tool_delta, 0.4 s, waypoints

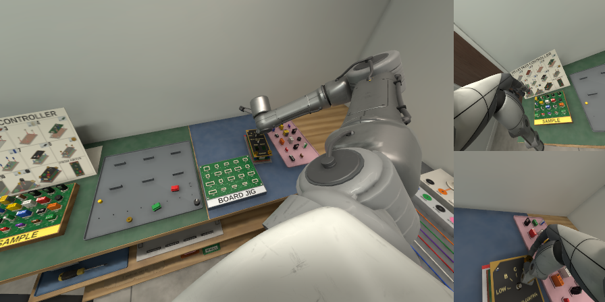R 180 587 669, -2 100 0, 57 1 82, 4, tips 17 36 122, 18 66 123, 7 48 68, -11 47 60. L -599 227 109, 0 100 0, 63 0 -77, 104, tips 9 10 133, 25 -112 135, 6 -113 135, -11 -113 131. Base. Head -39 48. Camera 644, 0 75 66, 100 0 0

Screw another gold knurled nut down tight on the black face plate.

R499499500498499596496t501510496i502489495m500500500r500500500 L500500500500500500500 B500500500 E501500
